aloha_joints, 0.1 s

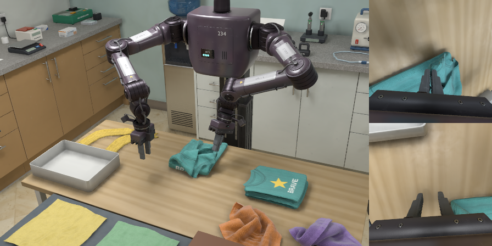R joints 83 32 -101 83 -75 -4 52, 518 -158 97, 0 0 -100, -100 2 0, 32. L joints 81 40 -117 130 -53 -47 56, 349 86 83, 38 -15 -91, 85 -33 40, 3. Torso joints 811. Base. Camera 1674 653 985, -78 -42 -47, -45 89 -5
[1.421, 0.695, -2.048, 2.261, -0.924, -0.814, 0.983, 0.03, 1.450, 0.559, -1.754, 1.450, -1.309, -0.075, 0.910, 0.29, 0.811, 0.000, 0.000, 0.000]

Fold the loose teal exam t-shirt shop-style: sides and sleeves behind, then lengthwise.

[1.421, 0.696, -2.049, 2.262, -0.923, -0.815, 0.981, 0.03, 1.450, 0.552, -1.756, 1.452, -1.308, -0.076, 0.897, 0.29, 0.811, 0.000, 0.000, 0.000]
